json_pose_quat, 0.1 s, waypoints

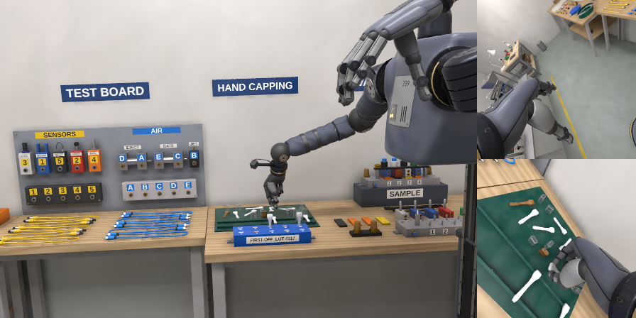R 363 -595 53, -12 16 -98, 29 -94 -18, 6, tips 15 31 124, 16 61 125, 7 44 67, -10 41 59, -21 41 54. L 291 365 485, 0 0 -100, -100 0 0, 96, tips 15 12 123, 21 -106 124, 4 -106 125, -13 -107 122, -28 -104 102. Base. Camera 519 995 505, -2 -99 -17, -100 2 -4
{"right": {"position": [0.363, -0.595, 0.053], "rotation": [0.086, -0.983, -0.153, 0.046], "gripper": 0.006, "thumb": [0.015, 0.031, 0.124], "index": [0.016, 0.061, 0.125], "middle": [0.007, 0.044, 0.067], "ring": [-0.010, 0.041, 0.059], "little": [-0.021, 0.041, 0.054]}, "left": {"position": [0.291, 0.365, 0.485], "rotation": [0.000, -0.707, 0.707, 0.000], "gripper": 0.096, "thumb": [0.015, 0.012, 0.123], "index": [0.021, -0.106, 0.124], "middle": [0.004, -0.106, 0.125], "ring": [-0.013, -0.107, 0.122], "little": [-0.028, -0.104, 0.102]}, "base": [0.000, 0.000, 0.000]}

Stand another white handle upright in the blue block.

{"right": {"position": [0.361, -0.567, 0.065], "rotation": [0.149, -0.961, -0.232, -0.028], "gripper": 0.000, "thumb": [0.015, 0.036, 0.123], "index": [0.016, 0.056, 0.124], "ring": [-0.010, 0.040, 0.059]}, "left": {"position": [0.291, 0.366, 0.485]}}
